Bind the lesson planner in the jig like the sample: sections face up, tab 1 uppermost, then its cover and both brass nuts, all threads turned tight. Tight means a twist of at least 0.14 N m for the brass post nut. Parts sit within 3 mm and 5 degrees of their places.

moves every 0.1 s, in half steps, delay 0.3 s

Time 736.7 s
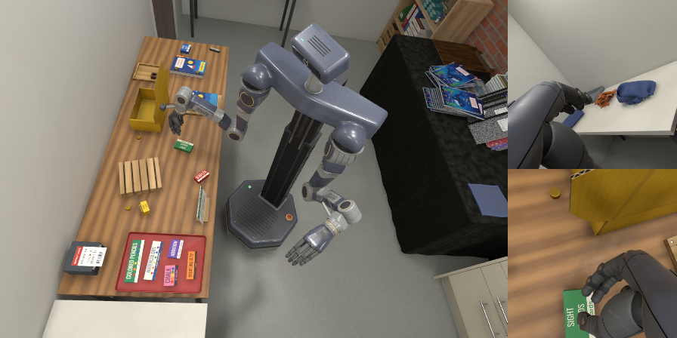C557 R437806483516585450440548564017t515531624i524563625m506563625r490541566l479539560e516781476 L575752319456582464564557552096t515512623i521394624m504394625r487393622l472396602e608782398

hold
hold
hold
hold
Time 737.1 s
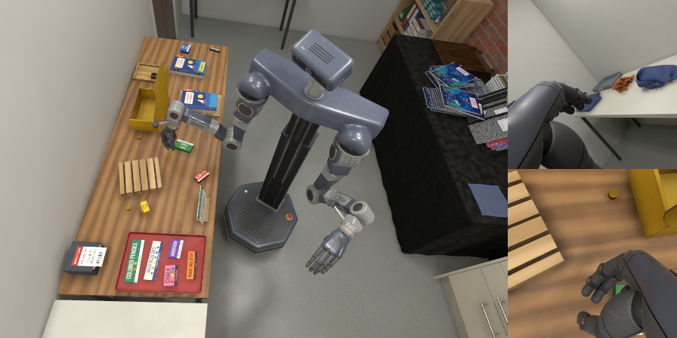C557 R434806461521585453433548557017t515531624i524563625m506563625r490541566l479539560e512781463 L589752314460582459557557559096t515512623i521394624m504394625r487393622l472396602e613782397

hold
hold
hold
hold
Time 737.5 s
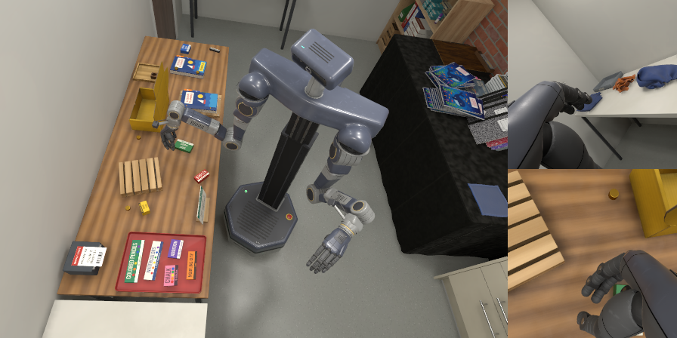C557 R434806462521585452433548557017t515531624i524563625m506563625r490541566l479539560e512781464 L589751315460582459557557558096t515512623i521394624m504394625r487393622l472396602e613782397

R487500504506496501500t500498500i500502500m500502500
R471504503512490502500t500492500i500508500m500509500
R455506503518484503500
R442508507523478507500
